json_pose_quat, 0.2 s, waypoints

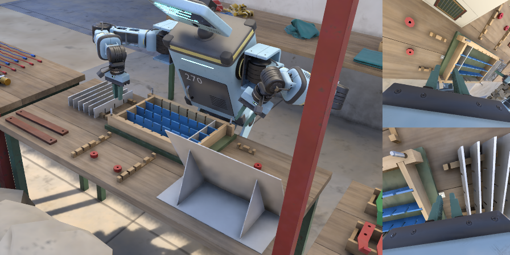R 354 -304 81, 0 0 -100, -1 -100 0, 18. L 369 347 208, 0 -44 -90, 19 -88 43, 30. Base. Camera 1591 933 960, -72 -48 -51, -58 81 5
{"right": {"position": [0.354, -0.304, 0.081], "rotation": [0.002, -1.000, 0.005, 0.001], "gripper": 0.018}, "left": {"position": [0.369, 0.347, 0.208], "rotation": [0.222, 0.970, 0.095, -0.021], "gripper": 0.030}, "base": [0.000, 0.000, 0.000]}

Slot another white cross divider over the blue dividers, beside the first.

{"right": {"position": [0.354, -0.346, 0.079], "rotation": [-0.001, -1.000, 0.005, 0.001]}, "left": {"position": [0.369, 0.348, 0.208]}}
